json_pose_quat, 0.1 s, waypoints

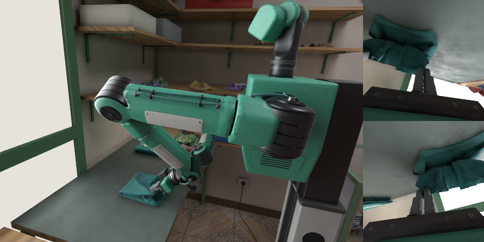R 463 -88 874, 82 2 -57, 6 99 11, 5. L 467 54 879, 75 -12 -65, 5 99 -13, 2. Base. Camera 178 726 1387, 25 -93 -28, -96 -28 5
{"right": {"position": [0.463, -0.088, 0.874], "rotation": [0.465, 0.054, 0.883, 0.037], "gripper": 0.005}, "left": {"position": [0.467, 0.054, 0.879], "rotation": [0.414, -0.004, 0.908, -0.068], "gripper": 0.002}, "base": [0.000, 0.000, 0.000]}

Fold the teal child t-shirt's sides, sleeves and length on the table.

{"right": {"position": [0.461, -0.087, 0.874], "gripper": 0.007}, "left": {"position": [0.465, 0.055, 0.879], "rotation": [0.408, -0.004, 0.910, -0.068], "gripper": 0.000}}
